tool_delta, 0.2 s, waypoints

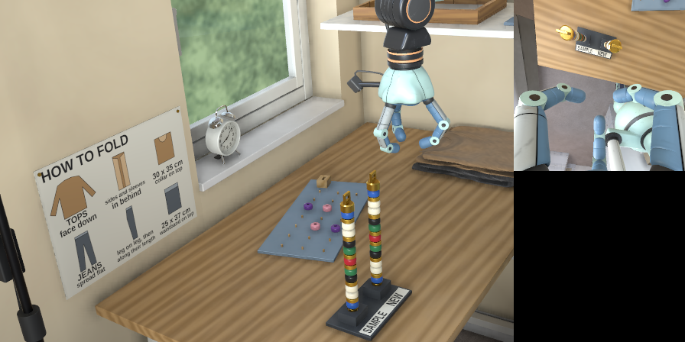R 222 464 1110, 0 100 0, 80 0 60, 44, tips 0 -30 132, 26 15 133, -26 15 132. Base. Camera 817, -4 40 92, 99 10 0

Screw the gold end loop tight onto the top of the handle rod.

done
